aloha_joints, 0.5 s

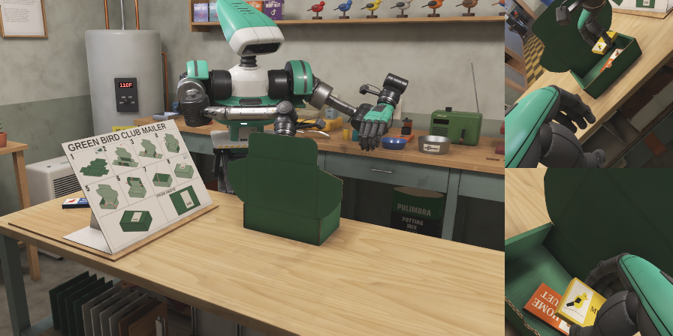R joints 86 6 -79 65 38 -88 81, 639 12 118, 2 0 -100, 92 -40 2, 51, tips 15 12 124, 21 78 126, 4 78 126, -13 78 122, -28 75 109. L joints 46 52 -10 95 84 -90 -33, 524 313 199, 4 -5 -100, -61 79 -6, 36, tips 15 -21 124, 21 -72 125, 4 -73 126, -12 -73 121, -28 -75 110. Torso joints 249. Base. Camera 1829 -293 522, -95 17 -28, 17 99 0
[0.795, 0.914, -0.183, 1.654, 1.468, -1.563, -0.578, 0.38, 0.015, -0.021, 0.124, 0.021, -0.072, 0.125, 0.004, -0.073, 0.126, -0.012, -0.073, 0.121, -0.028, -0.075, 0.110, 1.493, 0.102, -1.380, 1.139, 0.660, -1.527, 1.413, 0.53, 0.015, 0.012, 0.124, 0.021, 0.078, 0.126, 0.004, 0.078, 0.126, -0.013, 0.078, 0.122, -0.028, 0.075, 0.109, 0.249, 0.000, 0.000, 0.000]

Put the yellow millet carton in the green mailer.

[0.794, 0.914, -0.182, 1.653, 1.469, -1.563, -0.578, 0.38, 0.014, -0.022, 0.124, 0.021, -0.072, 0.125, 0.004, -0.073, 0.126, -0.012, -0.072, 0.121, -0.028, -0.075, 0.110, 1.410, -0.024, -1.406, 0.888, 0.610, -1.389, 1.407, 0.37, 0.015, 0.022, 0.123, 0.021, 0.074, 0.125, 0.004, 0.075, 0.125, -0.012, 0.076, 0.121, -0.028, 0.074, 0.109, 0.249, 0.000, 0.000, 0.000]
